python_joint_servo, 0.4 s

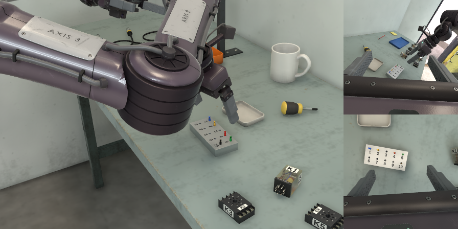R joints 66 40 -70 100 -81 -31 -52, 539 -139 904, 34 7 -94, 22 -98 1, 101. L joints 11 55 -12 100 -43 36 -117, 535 178 1038, 38 -92 -7, -86 -38 34, 110. Torso joints 734. Camera 107 -842 1395, 36 77 -52, 89 -45 -6
right.servo_j([1.152, 0.703, -1.221, 1.740, -1.409, -0.541, -0.909])
right.gripper.move(0.101)
left.servo_j([0.188, 0.966, -0.201, 1.750, -0.748, 0.621, -2.034])
left.gripper.move(0.110)
torso.move(0.734)

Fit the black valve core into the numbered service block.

right.servo_j([1.316, 0.738, -1.328, 1.828, -1.447, -0.435, -0.787])
right.gripper.move(0.110)
left.servo_j([0.190, 0.965, -0.202, 1.749, -0.749, 0.620, -2.034])
